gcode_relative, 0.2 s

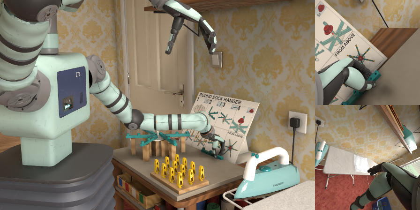R 453 -147 538, 0 0 -100, 100 0 0, 81, tips 13 -10 103, 18 89 104, 3 90 105. L 507 525 33, 0 0 -100, -72 -69 0, 11, tips 13 -26 105, 18 -50 106, 3 -50 106. Base. Camera 534 -905 567, -20 96 -20, 98 20 -3

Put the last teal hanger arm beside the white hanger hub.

T2 G91 G1 X-0.2 Y-0.1 Z0.3 A0.0 B0.0 C0.0 S0.0
T2 M100 (thumb) 0.4 -5.8 -2.1
T2 M100 (index) -0.8 2.9 -1.9
T2 M100 (middle) 0.0 -1.4 -1.1
